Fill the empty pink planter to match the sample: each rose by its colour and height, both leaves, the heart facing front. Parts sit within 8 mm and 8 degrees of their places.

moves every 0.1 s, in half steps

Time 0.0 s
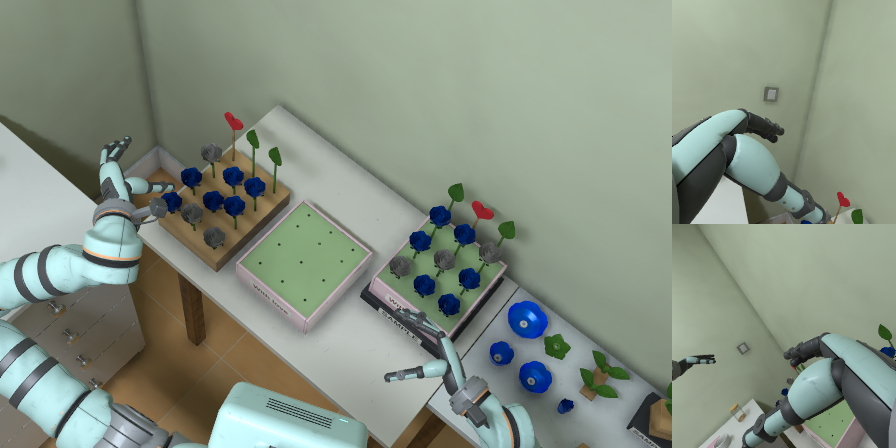C561 R554783353402511518516488598081t513490603i518589604m503590605e628840291 L456767416548553570574519435080t513510603i518411604m503411605e392790359

R499498497 L499496497
R499494497e502492497 L500492496
R499482495e508474486 L499484495e496480491
R500470493e508458479 L498472492e494464483
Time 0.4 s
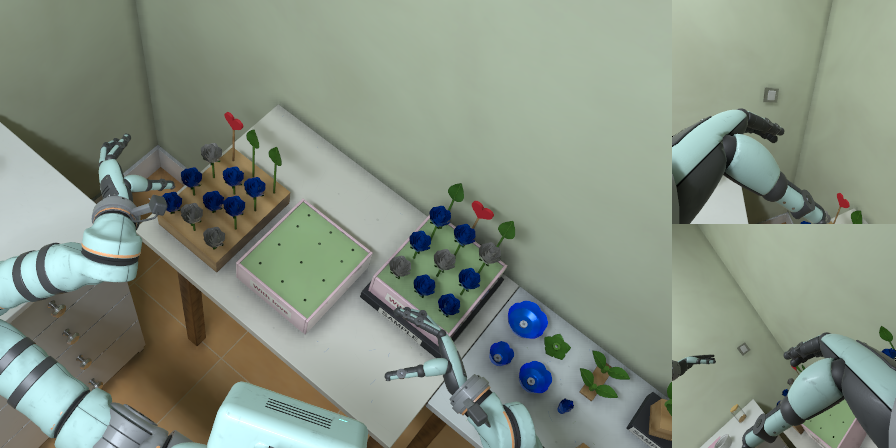C561 R554781353402511518516488598081t513490603i518589604m503590605e628837290 L456765416548553570574519435080t513510603i518411604m503411605e392788358

R500462493503500499500e506446473 L498460492503500499500e491448479
R499454495e505438475 L498450492e492438477
R499446497e504432481 L499444495e495430476
R501448498e502438485 L501448498e495432476
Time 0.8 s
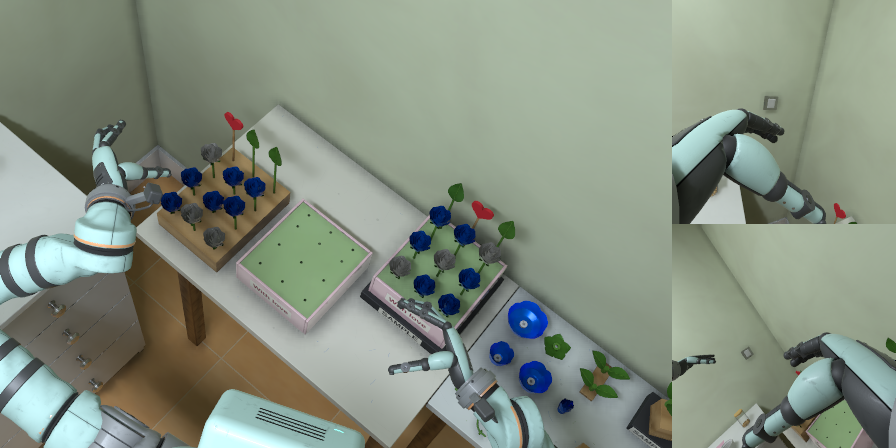C561 R554770352402511518516487598081t513490603i518589604m503590605e630823285 L456754415548552571574519436080t513510603i518411604m503411605e391775353

R501456498e499448486 L501456498e495440481
R501464498e497454485 L501462498e496446484
R501462498e497454485 L499462497e497446482
R501462498e496454486 L499462497e497446482
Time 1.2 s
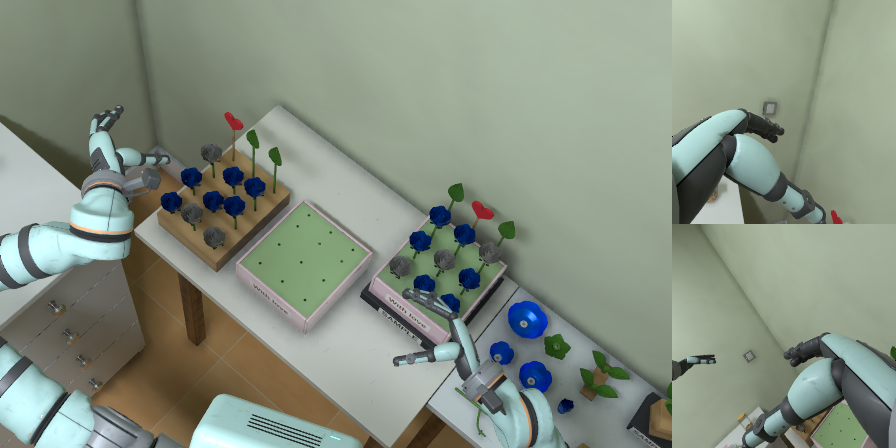C561 R554762353402511518516487598081t513490603i518589604m503590605e630812282 L456745415548552571574519436080t513510603i518411604m503411605e390763348

R499458497e498452487 L499458497e497442482
R499460497e497452489 L499460497e498442483
R501460498e497452489 L501460498e498442483
R501460498e499452490 L501458498e498440483
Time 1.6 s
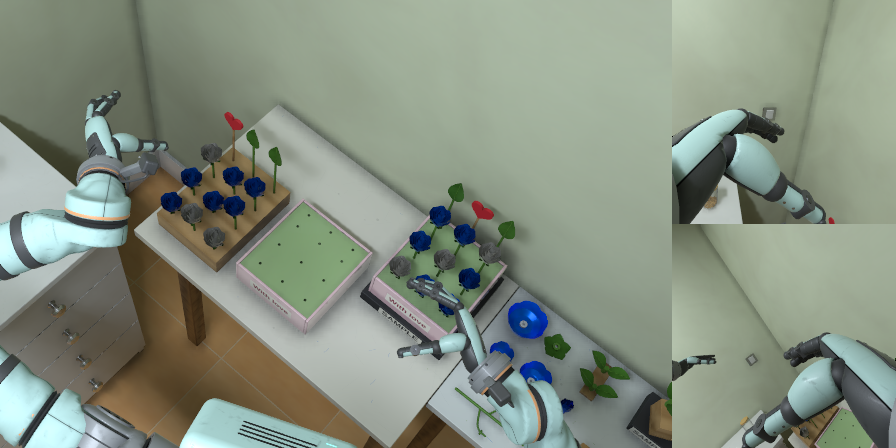C561 R554753353402511518516487598081t513490603i518589604m503590605e629801279 L456737416548552571574519436080t513510603i518411604m503411605e389750345

R501460498e499452490 L501458498e499440481
R501460498e498454492 L501462498e500442484
R500462500e498456492 L499462497e500442484
R500460500e499452490 L499458497e500438484
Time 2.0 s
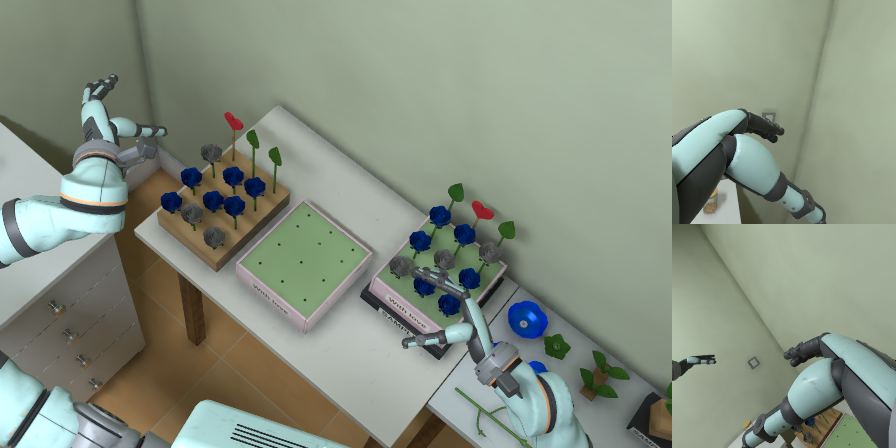C561 R554745353402511518516487598081t513490603i518589604m503590605e629791277 L456728416548552571574519436080t513510603i518411604m503411605e389737341

R501458498498500499500e500448488 L501458498e502434480
R501460498e500450488 L501458498e504434481
R501466498499500502500e498454487 L501466498497500501500e502440485
R501476498e501464487 L501476498e500454488
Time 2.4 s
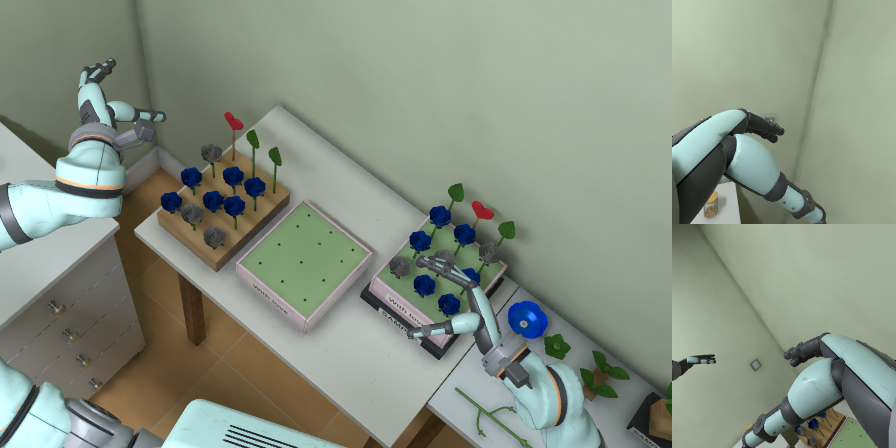C561 R554737353402511517516488598081t513490603i518589604m503590605e629780275 L456721416548553570574519435080t513510603i518411604m503411605e389723337

R501488498e502478492 Le501472491
Re502492497
L498496499
L498494499
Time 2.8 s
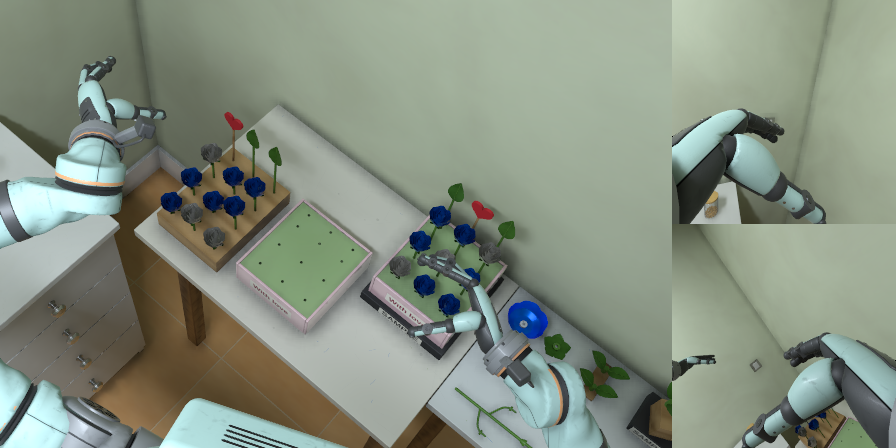C561 R555737353402510518516488598081t513490603i518589604m503590605e629777273 L456721416548553570574518435080t513510603i518411604m503411605e390719336

hold
hold
B501503498
R499496497 B503512493
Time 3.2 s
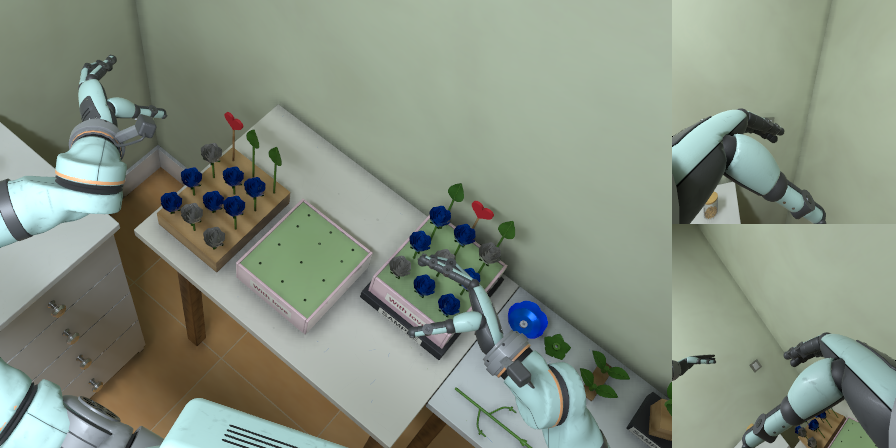C561 R555736353402510518517488598081t513490603i518589604m503590605e629777273 L457720417548553570574519435080t513510603i518411604m503411605e389719337

B507524487
B511535481
B514544475
B516552471
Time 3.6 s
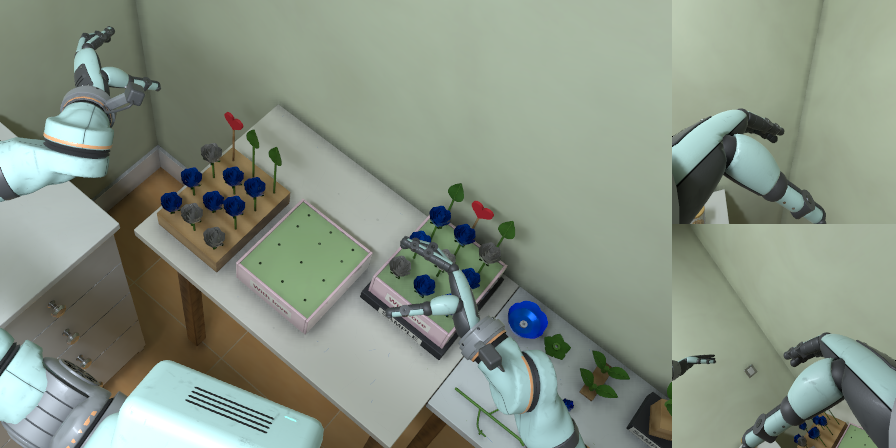C561 R546736361404510524523488597081t513490603i518589604m503590605e617777277 L453720431553553566569519430080t513510603i518411604m503411605e381720353

B518557468
B519560467
B519560467
B518558467
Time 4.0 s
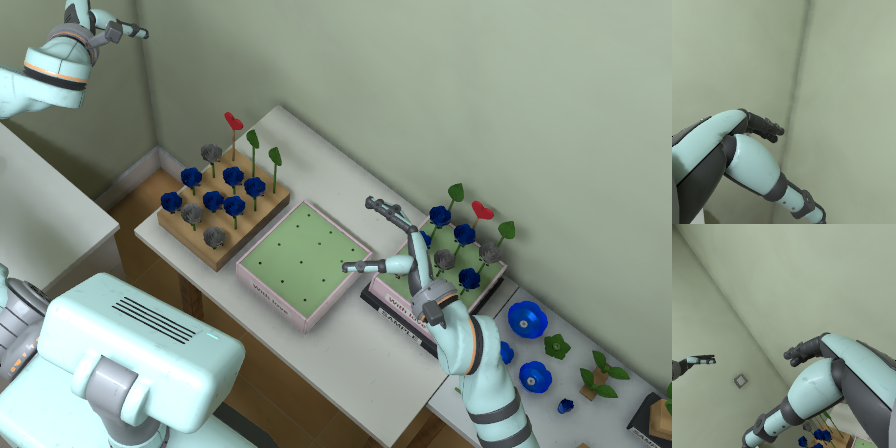C561 R534736376407511534533488594081t513490603i518589604m503590605e597777283 L448720455559553561562518424080t513510603i518411604m503411605e370719383

B516553469
B514547474
B512539479
B509528484
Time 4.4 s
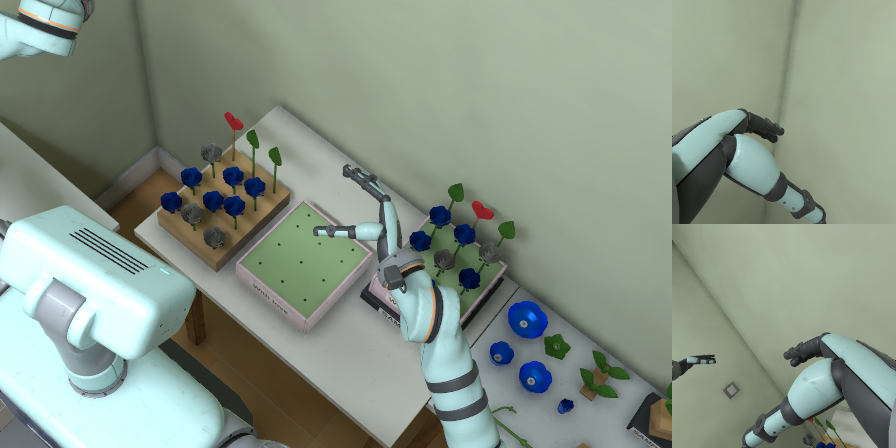C561 R526736388409511541540488591081t513490603i518589604m503590605e581777290 L446721473564553556556518419080t513510603i518411604m503411605e363719408

B505516490
hold
hold
hold
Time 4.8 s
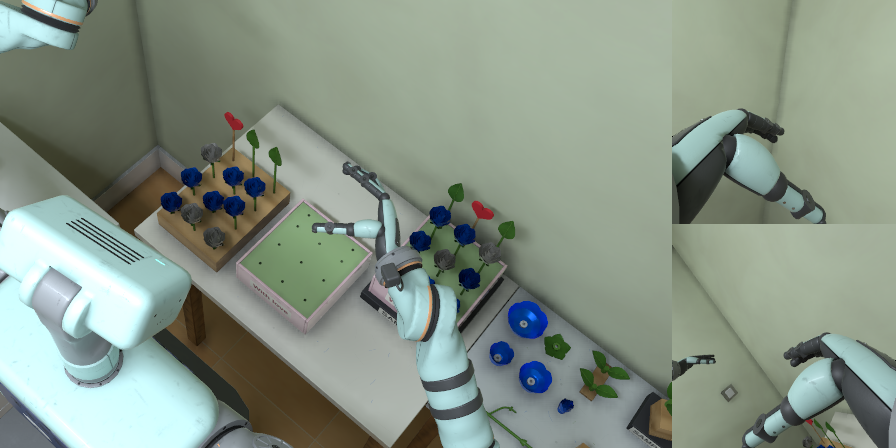C561 R526736387410510542541488590081t513490603i518589604m503590605e577777291 L448720473564553555555519419080t513510603i518411604m503411605e362718413

hold
hold
hold
hold
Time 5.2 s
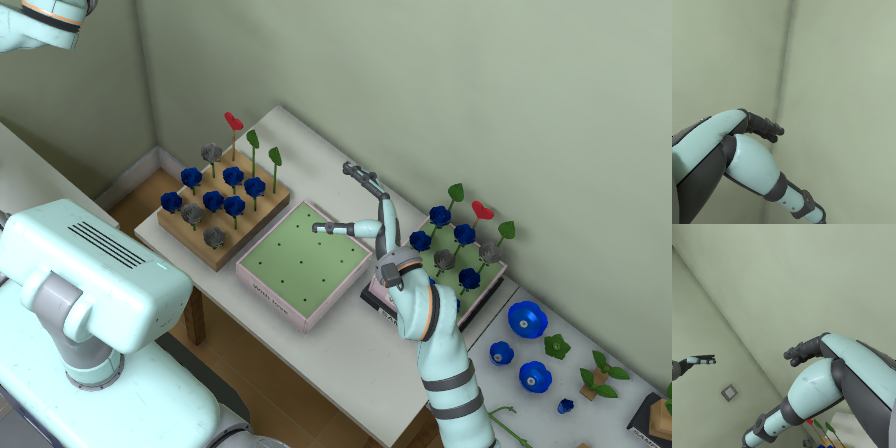C561 R526736389410511542541488591081t513490603i518589604m503590605e578777292 L447720475564553555555518418080t513510603i518411604m503411605e362719413

hold
hold
hold
L500498496
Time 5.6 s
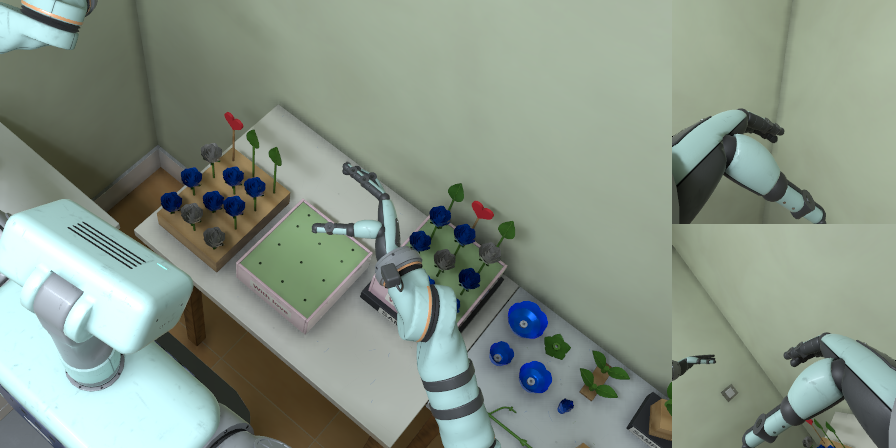C561 R526736388410511542541488590081t513490603i518589604m503590605e578777292 L447720474564553555555519418080t513510603i518411604m503411605e362719414

L496506502496502502500
L495522509490508510500
L496542514483516518500
L500560516476528521500
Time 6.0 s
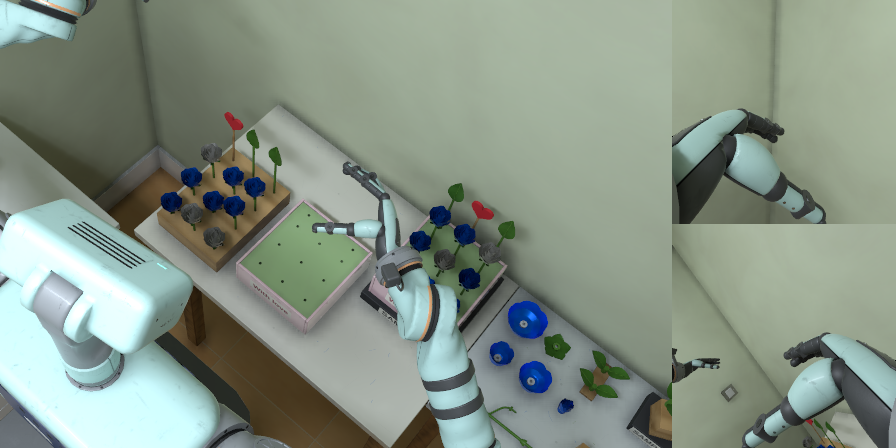C561 R526736388410511542541488590081t513490603i518589604m503590605e578777292 L447728476563564543545515412080t513510603i518411604m503411605e362723416

L506576513473538523500e497570537
L516588509473550526500e503576539
L527592502474562524500e509584540
L537592492478570517500e518590541
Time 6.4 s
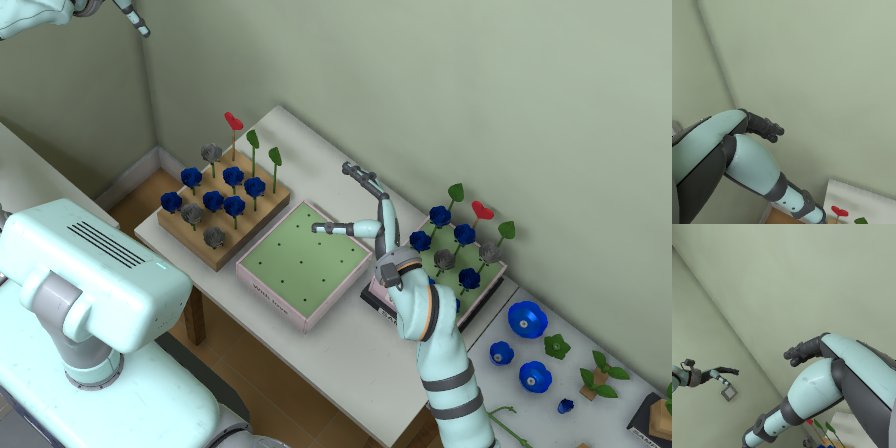C561 R526736388410511542541488590081t513490603i518589604m503590605e578777292 L452749477559581502504500400080t513510603i518411604m503411605e362740424

L545584482487574511500e522584534
L549574475494574503500e530582531
L550560474498568496500e533578526
L547544474502558492500e532560521
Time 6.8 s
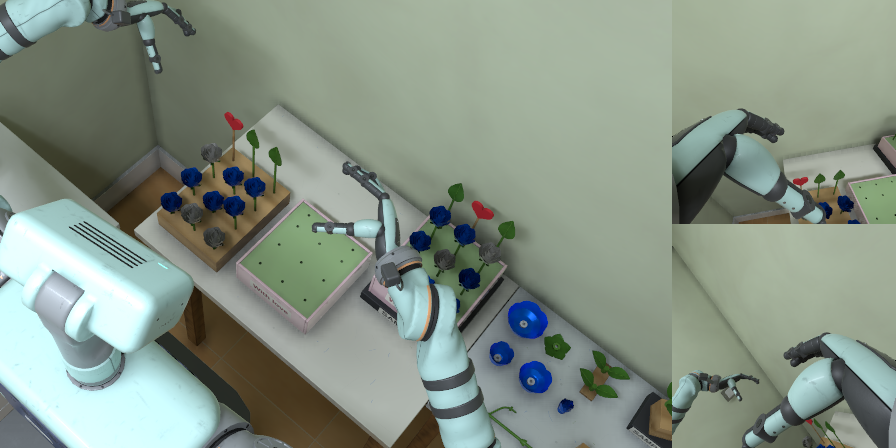C561 R526736388410511542541488590081t513490603i518589604m503590605e578777292 L463764471550580468452495412080t513510603i518411604m503411605e369758431

L539532476506544490500e527544513
L525526480505530491500e520536509
L511506488503516495500
L503500495
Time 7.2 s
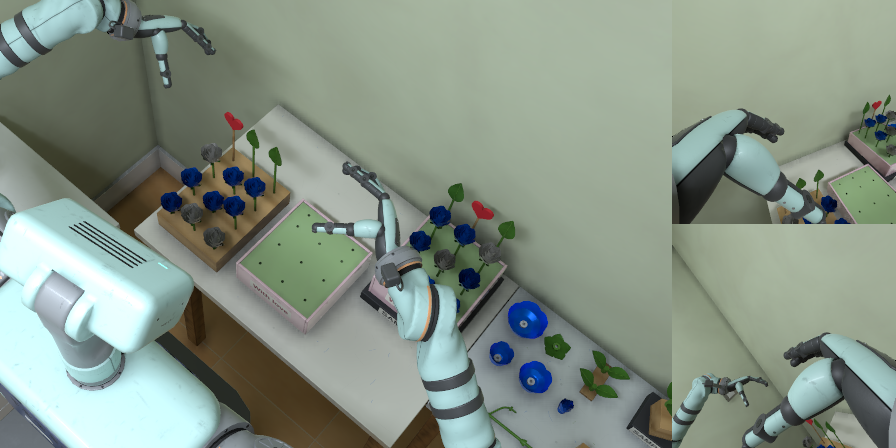C561 R526736388410511542541488590081t513490603i518589604m503590605e578777292 L467769468548579461436500423080t513510603i518411604m503411605e373765433

hold
hold
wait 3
L499494495
hold
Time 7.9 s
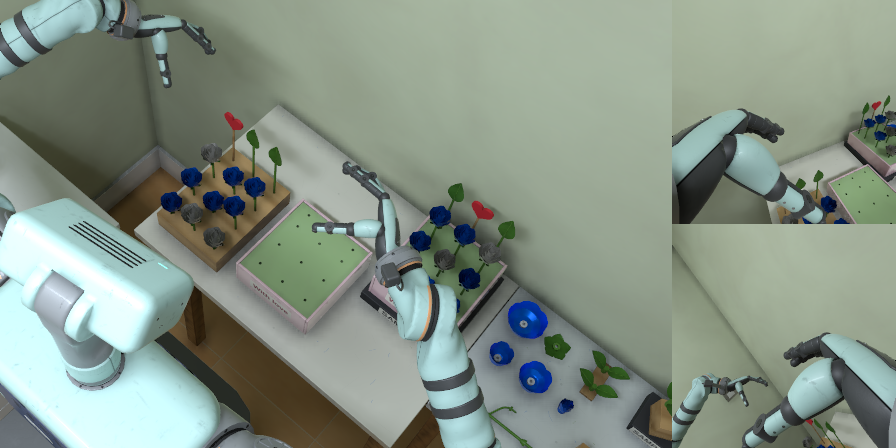C561 R526736388410511542541488590081t513490603i518589604m503590605e578777292 L467769468548579461436500423080t513510603i518411604m503411605e373765433

hold
hold
L509514505t500497501i500503501m500504500
L520534514t500491501i500509501m500509500
L532556521t500488501i500511501m500512500
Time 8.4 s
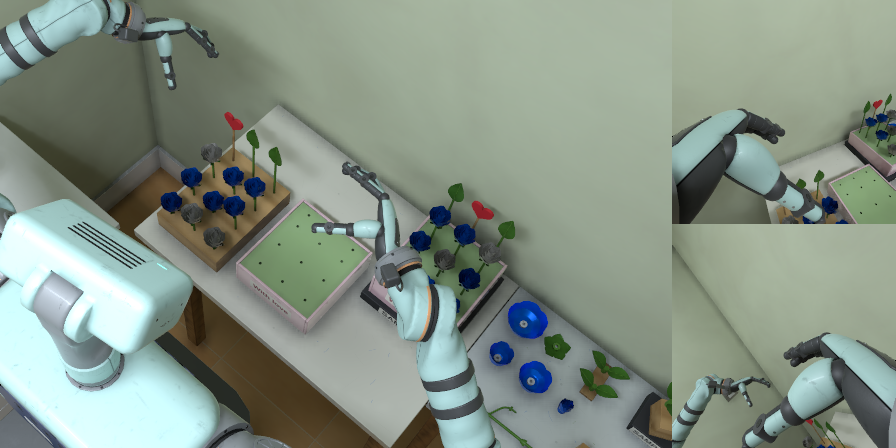C561 R526736388410511542541488590081t513490603i518589604m503590605e578777292 L469773469548579461436500423079t513507604i518415605m503415605e375768434

L540572528t500488500i500512500m500512500
L545576531t500489500i500510500m500512500
L545578531t500489500i500511500m500512500
L543580530t500487500i500511500m500512500
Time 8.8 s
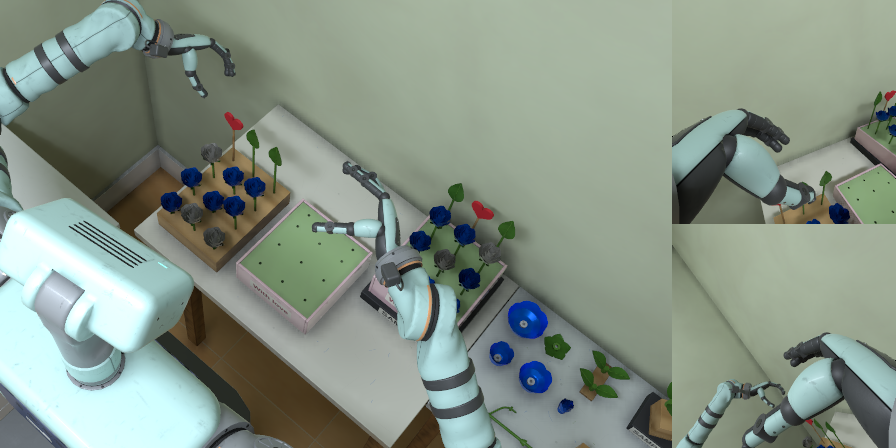C561 R526736388410511542541488590081t513490603i518589604m503590605e578777292 L479790476547579460436500423050t513492605i518430606m503430605e385778436

L543580530500498500500t500488500i500511500m500512500
L544580528t500490500i500512500m500511500e562548497
L544578523t500495500i500506500m500505500
L540574514t500497500i500505500m500504500
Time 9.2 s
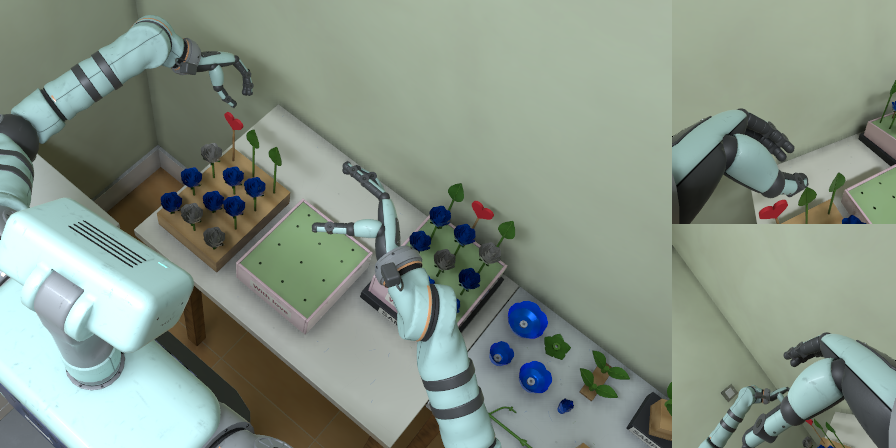C561 R526736388410511542541488590081t513490603i518589604m503590605e578777291 L489808483547578460436499423024t513480605i518443606m504443605e398788436

L536564505t500500499m500501500
L527544497t500493498i500506498m500504499
L516528493t500498500i500500499m500501500
L506512494t500496499i500502499m500502499
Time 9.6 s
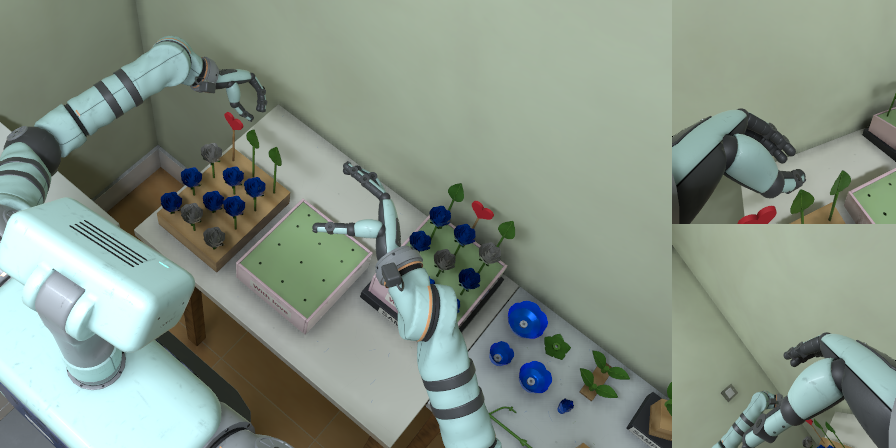C561 R526736388410511542541488590081t513490603i518589604m503590605e578777291 L495820483548578460436500423017t513476604i518447604m504446605e404793434

Lt501491498i500505499m500503499
L498498499t501486496i500509497m500505498
Lt500503501i500497501m500498501
L502498497i500493502
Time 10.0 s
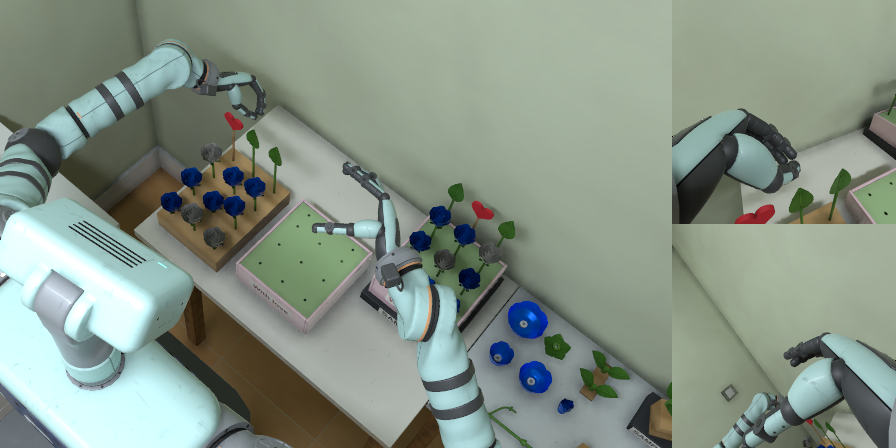C561 R526736388410511542541488590081t513490603i518589604m503590605e578777291 L495820483548579461436500423004t514467602i518452603m504449604e405794434

L509508489
L514522480
L517532475
L521536473502500501500
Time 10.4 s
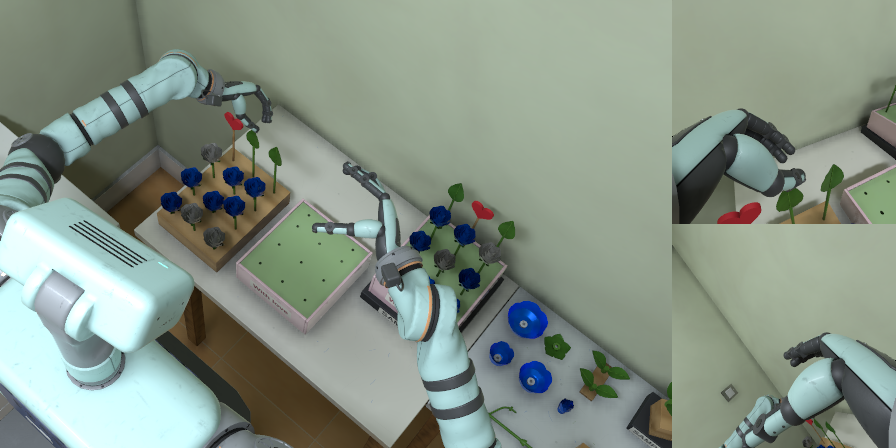C561 R526736388410511542541488590081t513490603i518589604m503590605e578777291 L498825480548579461437500423018t513476604i518445605m504445605e406797432

L522538471
L521538473
L521538475
L522534478t500498500i500503500m500503500
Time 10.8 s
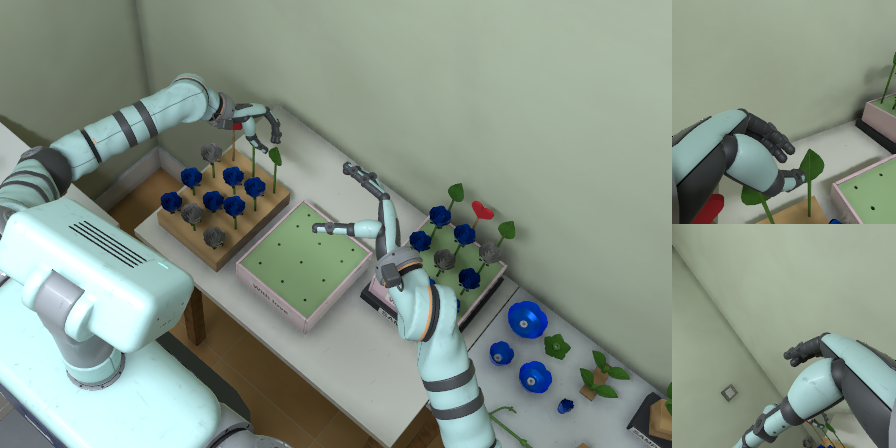C561 R526736388410511542541488590081t513490603i518589604m503590605e578777291 L504834474547579461436500423019t513476604i518445605m504445605e409801429

L517526482t500496500i500505500m500505500
L512518486i500505500m500505500
L504508493t500496500i500505500m500506500
Lt500497500i500505500m500506500
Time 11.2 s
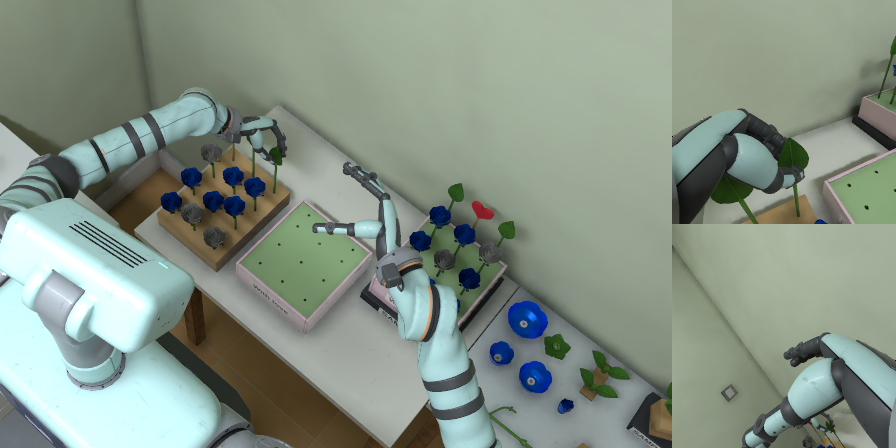C561 R526736388410511542541488590081t513490603i518589604m503590605e578777291 L507839472547579461436500423009t513472604i518450605m504451606e411803428

Lt500497500i500505500m500506500
Lt499496501i500506500m500506500
L499498497i500505500
Lt500498500m500501500
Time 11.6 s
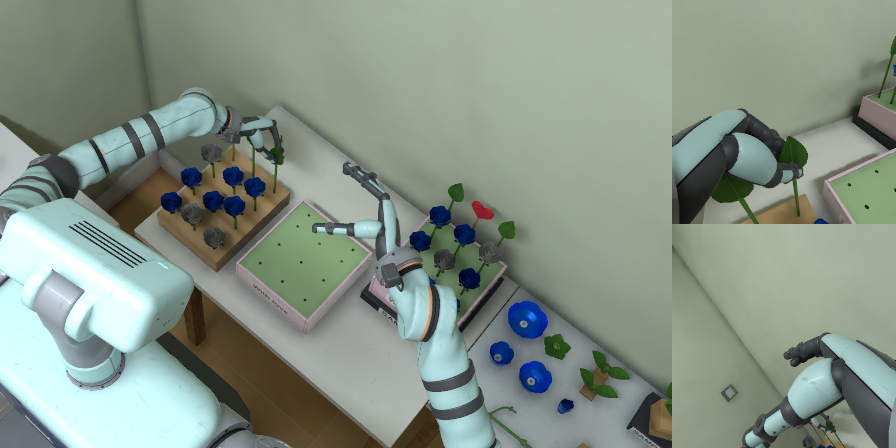C561 R526736388410511542541488590081t513490603i518589604m503590605e578777291 L507839471547579461436500423001t513470605i518456606m503457606e411803428

Lt500495498i500503499m500502499
Li500503498
Lt500493498i499505499m500504499
hold
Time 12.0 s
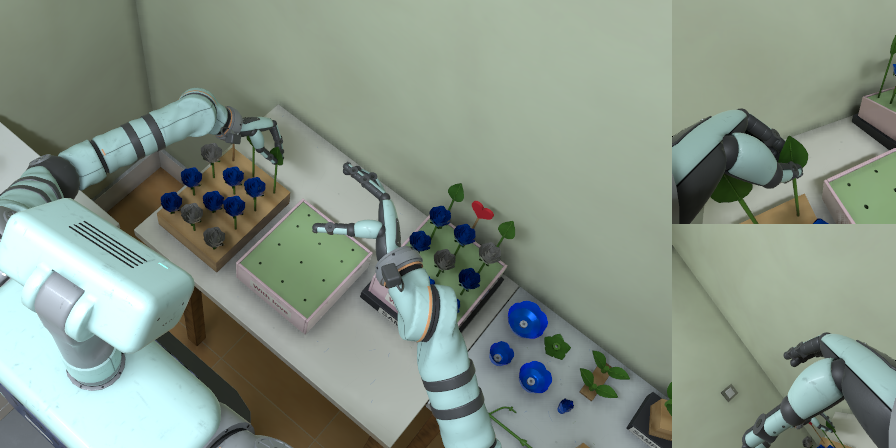C561 R526736388410511542541488590081t513490603i518589604m503590605e578777291 L507839471547579461436500423000t513469605i518457605m503457606e411804428

L498496499
L497498501
hold
hold
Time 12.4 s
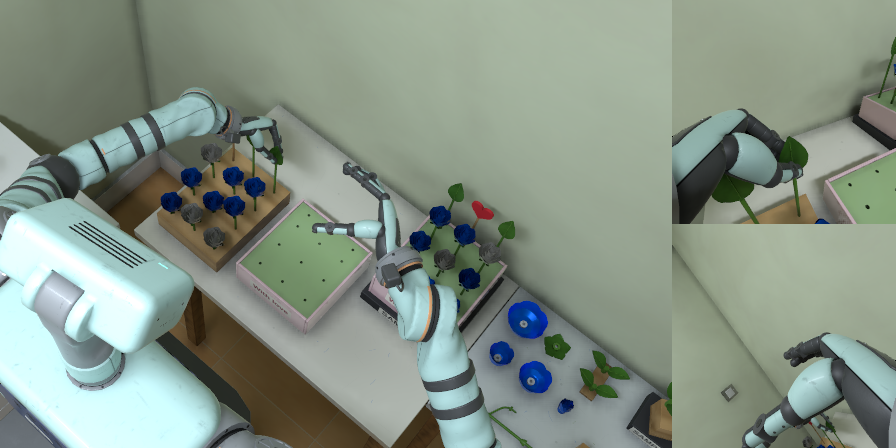C561 R526736388410511542541488590081t513490603i518589604m503590605e578777291 L506839472547579461436500423000t513470605i517457606m503458606e411803428

hold
L499478497i500503499
L499458495t500494498
L499438495
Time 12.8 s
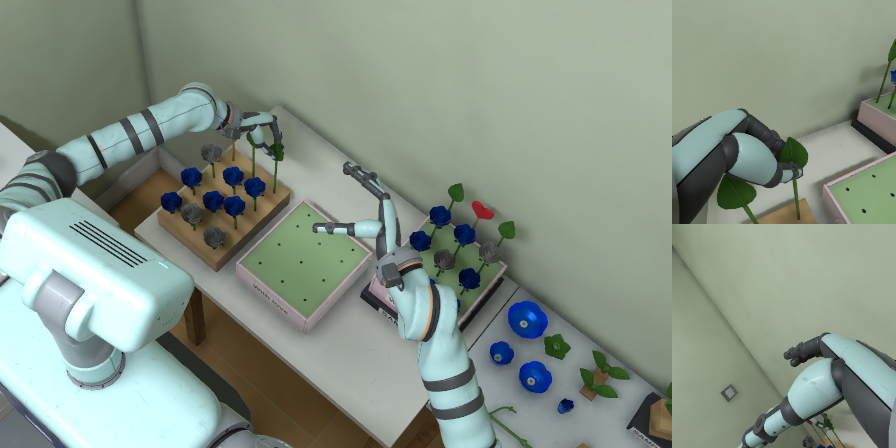C561 R526736388410511542541488591081t513490603i518589604m503590605e578777291 L506834471547579461437500423000t513470605i518457606m503458606e410802429

L500428496500502500500t500495498
L511434488t500495499i500503499
L527448474
L548462456
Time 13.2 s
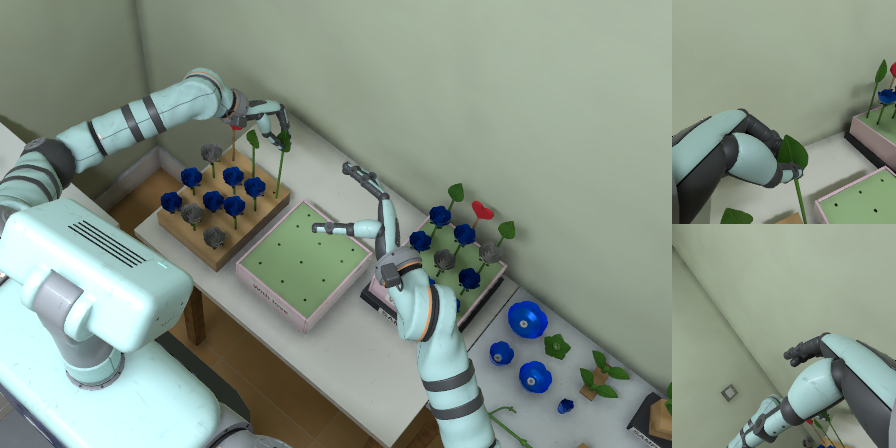C561 R526736388410511542541488590081t513490603i518589604m503590605e578777291 L511821467547579461436500423000t513470605i518457606m503458606e410798432

L568476442
L577484436
L576488433
L576490433e564514482
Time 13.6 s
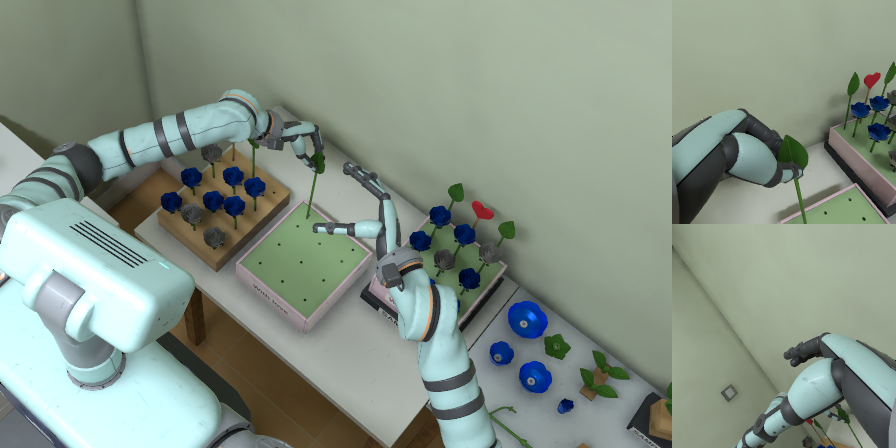C561 R526736388410511542541488590081t513490603i518589604m503590605e578777291 L528819454547579461436500423000t513470605i518457606m503458606e421798431

L576490433499500497500
L572490435t501496499
L567490440
L554496451
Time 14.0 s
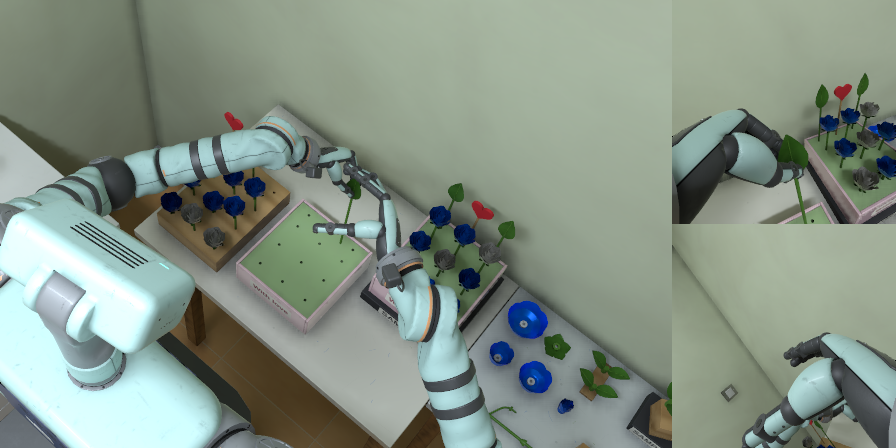C561 R526736388410511542541488590081t513490603i518589604m503590605e578777291 L544817440547579460436500423000t513470605i518457606m503459606e435800426

L540506463
L522514478
L505522491
L496516500
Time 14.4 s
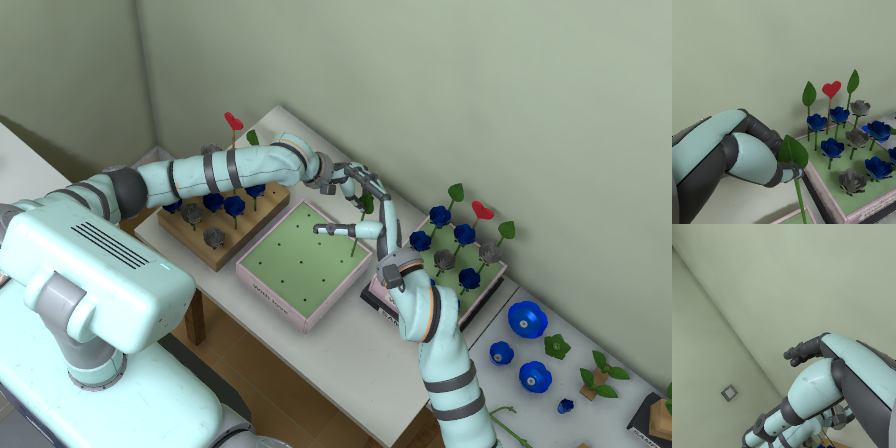C561 R526736388410510542541488590081t513490603i518589604m503590605e578777291 L549821436547579460436500423000t513470605i518457606m503459606e441801423

hold
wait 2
L498496499
hold
L498498499504502500500
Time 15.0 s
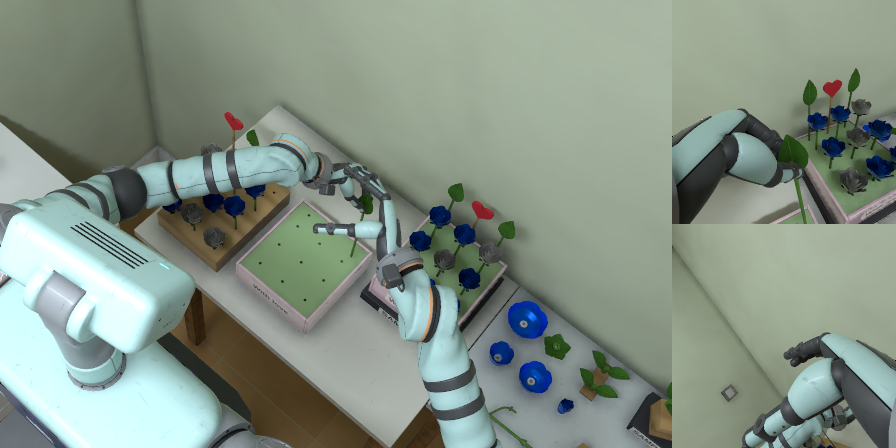C561 R526736388410510542541488590081t513490603i518589604m503590605e578777291 L549822436548579461436500423000t513470605i518457606m503459606e440802423

L497500501511508497500
L497502501513512494500
L497504501513514494500
L497502501511510497500
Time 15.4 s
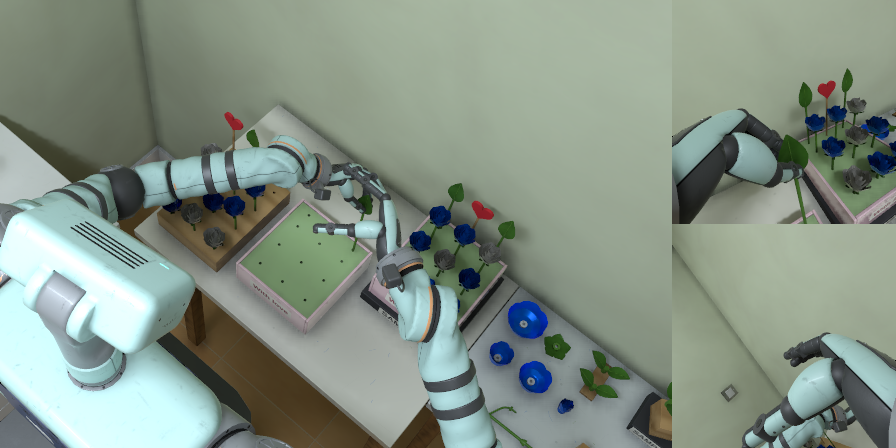C561 R526736388410510542541488590081t513490603i518589604m503590605e578777291 L549823437547581464430509429000t513470605i518457606m503459606e439802423

L498498499505504499500
hold
L497496498
hold
L497498498
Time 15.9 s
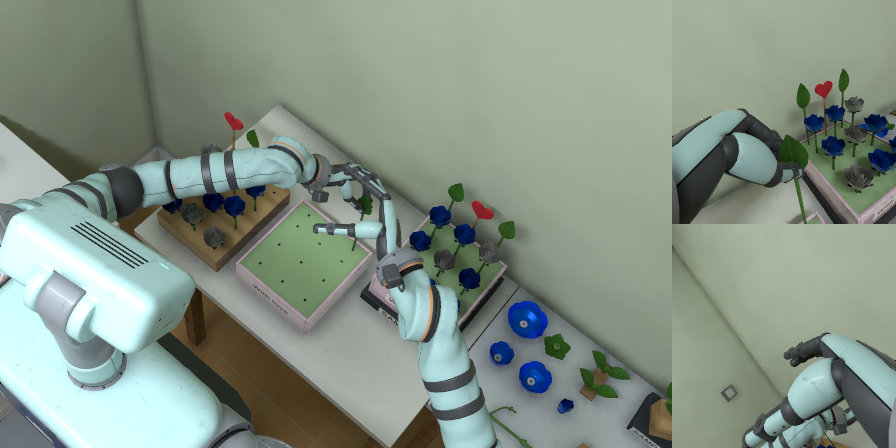C561 R526736388410510542541488590081t513490603i518589604m503590605e578777291 L549823437547581465429511430000t513470605i518457606m503459606e439802424

L497500498
L497502498
L498506499
L498506499
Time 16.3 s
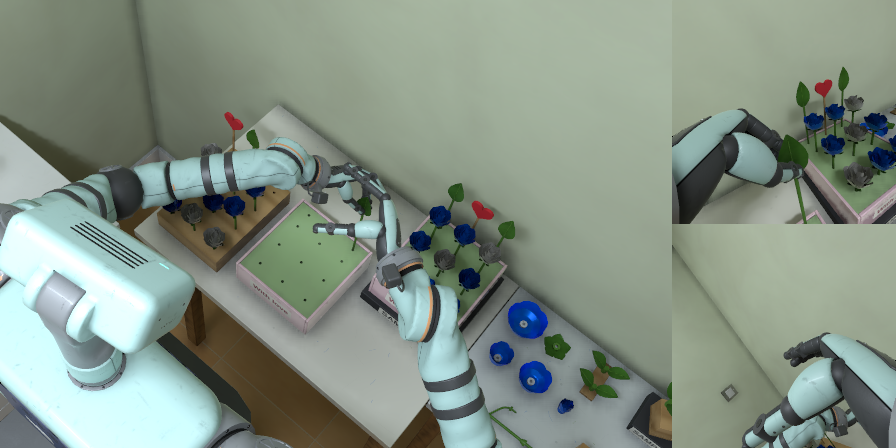C561 R526736388410510542541488590081t513490603i518589604m503590605e578777291 L549824437547581465429511430000t513470605i518457606m503459606e439802423

L497506501
L497504501
hold
hold
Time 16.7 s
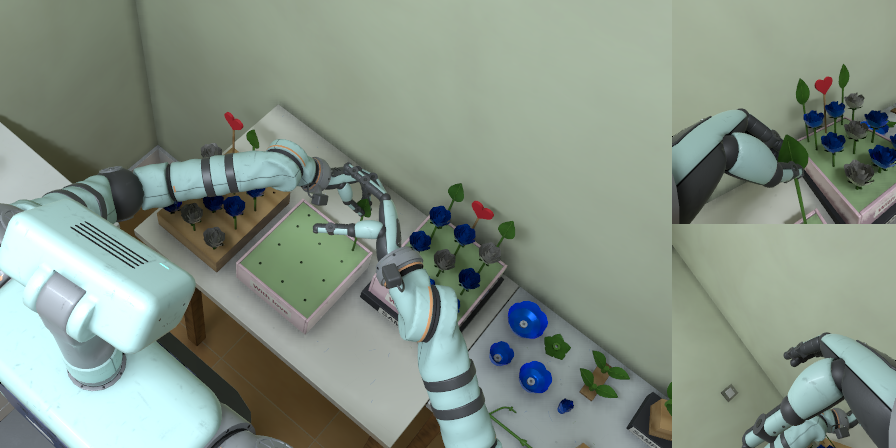C561 R526736388410510542541488590081t513490603i518589604m503590605e578777291 L549826437547581465429511430000t513470605i518457606m503459606e439802423

hold
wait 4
L498506499500498500500
L498516499499496502500
L500522500499496502500
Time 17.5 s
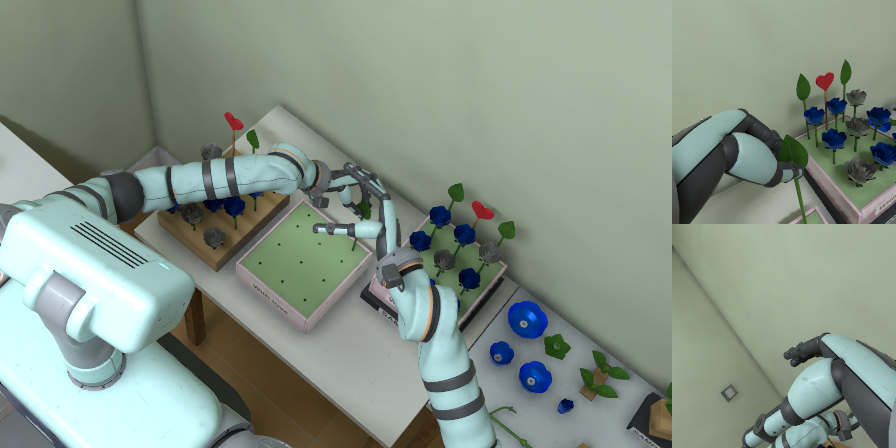C561 R526736388410510542541488590081t513490603i518589604m503590605e578777291 L549828437547581465430510429000t513470605i518457606m503459606e439803422

L499526502500496500500
L497524501
L498516499
L498510499
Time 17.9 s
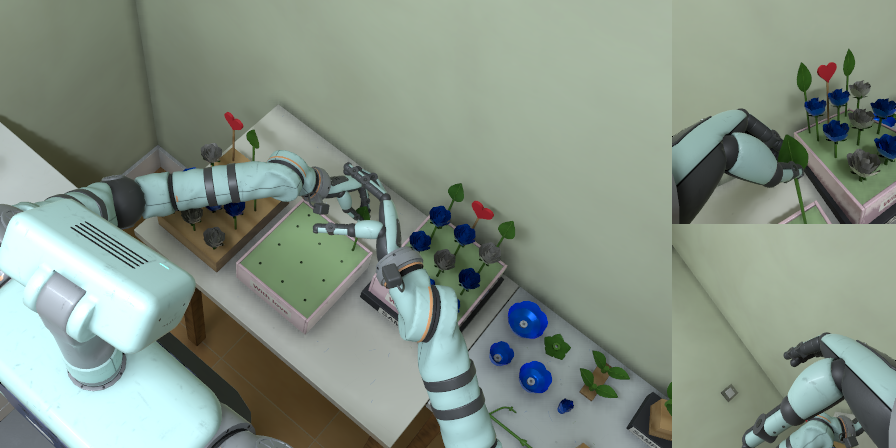C561 R526736388410510542541488590081t513490603i518589604m503590605e578777291 L549834437547581466431510428000t513470605i518457606m503459606e440805420

L497506498t500497499i500502499m500501499
Lt500499500i500501500
Lt500501500i500499500m500499500
Lt500501500i500499500m500499500
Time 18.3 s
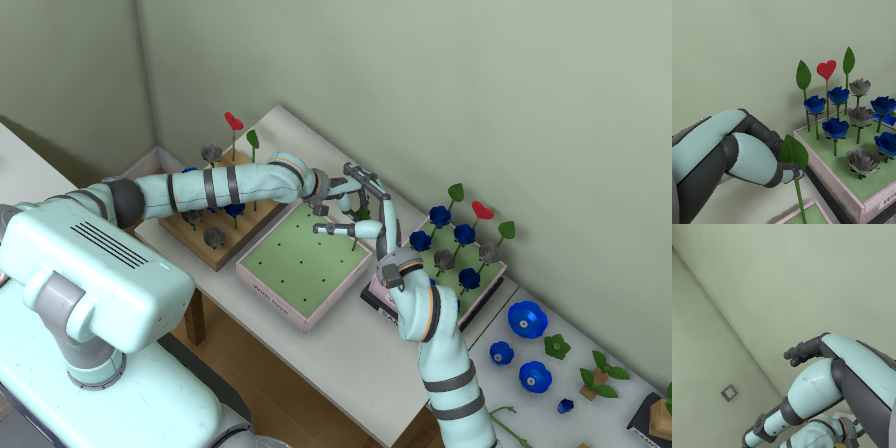C561 R526736388410510542541488590081t513490603i518589604m503590605e578777291 L549834437547581466431510428001t513471605i518457606m503458606e439805420

Lt500502500i500496500m500498500
L497498501t500502500i500495500m500497500
Lt500505499i500490500m500493500
Lt500505499i500491499m500490500
